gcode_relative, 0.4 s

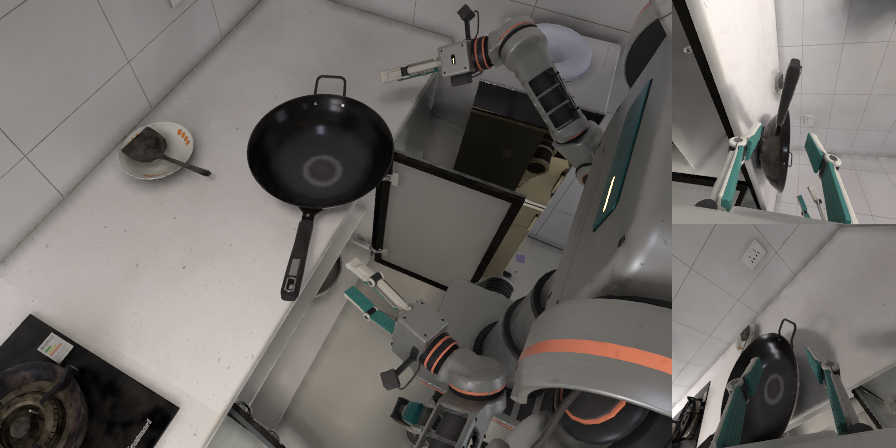R 528 -311 609, 86 16 -49, -15 -83 -53, 70. L 391 155 558, 94 -31 -16, 8 -25 97, 70. Camera 241 464 1333, 26 -44 -86, -88 -47 -3

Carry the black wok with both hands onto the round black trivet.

M2
